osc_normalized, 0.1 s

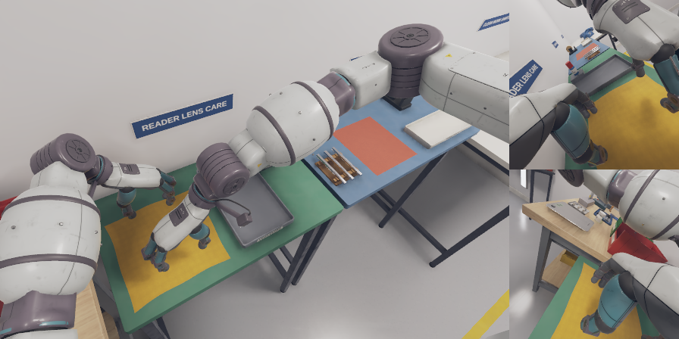R 497 274 929, 0 -1 -100, 6 100 -1, 76, tips 21 10 153, 34 106 155, 9 106 155. L 664 295 924, 0 0 -100, -3 100 0, 76, tips 21 -10 153, 34 -106 155, 9 -106 155. Base. Camera 190 332 1586, 51 -40 -76, -53 -84 8

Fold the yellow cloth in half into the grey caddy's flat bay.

[-0.010, 0.029, -0.065, 0.000, 0.002, 0.026, -0.28, 0.000, 0.000, 0.000, 0.000, 0.000, 0.000, 0.000, 0.000, 0.000, -0.008, 0.000, -0.078, 0.000, 0.000, 0.000, -0.29, 0.000, 0.000, 0.000, 0.000, 0.000, 0.000, 0.000, 0.000, 0.000, 0.000, 0.000, 0.000]
